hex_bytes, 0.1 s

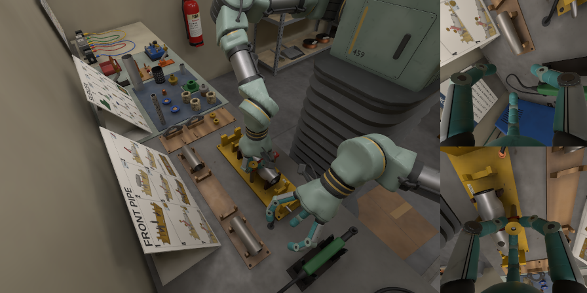R 69 575 398, 0 100 0, -98 0 19, 24, tips 0 -20 145, 17 10 145, -18 10 145. L 122 522 176, -52 82 -24, 67 57 48, 68, tips 0 42 147, 36 -21 147, -36 -21 147. Base. Camera 687, -5 76 64, 100 7 0

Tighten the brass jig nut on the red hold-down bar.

7F58027FE8027E765BD0C8007EF80280D8108027F980F803800800800800800800858800800800800800800800800800800800800
